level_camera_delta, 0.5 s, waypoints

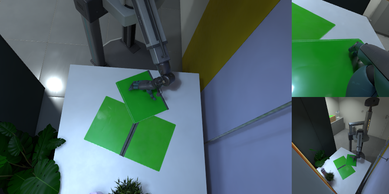R 96 1282 508, -11 96 -27, -94 -1 34, 93, tips 16 -38 105, 21 131 99, 4 132 102, -12 133 99, -32 124 77. Camera 2030, 9 93 36, 100 -9 0

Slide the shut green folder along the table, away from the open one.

R456507502501509500500t498501500i500500500m500500501r499498502l500500500
